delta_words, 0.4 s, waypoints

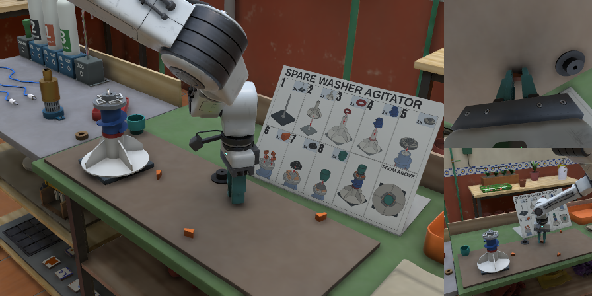R 34 606 959, 0 100 0, -27 0 96, 19. Base. Camera 635, 0 46 89, 100 -1 0

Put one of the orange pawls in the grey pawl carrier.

R left 92 up 97 away 41 ccw 8 close 19 B500500500
